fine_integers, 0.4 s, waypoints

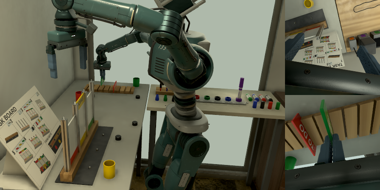R 328 -707 103, -5 -19 -98, 96 -26 0, 4. L 496 354 490, 0 0 -100, 70 71 0, 110. Base. Camera 449 1257 763, -19 -91 -37, -98 19 3
32765,-70738,10257,23961,18274,-2288,378,49612,35435,48951,11962,29016,-32,11000,0,0,0

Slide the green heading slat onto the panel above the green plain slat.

36314,-58744,17438,24000,18286,-2322,0,49623,35449,48945,11961,29013,-35,11000,-5,-5,-2
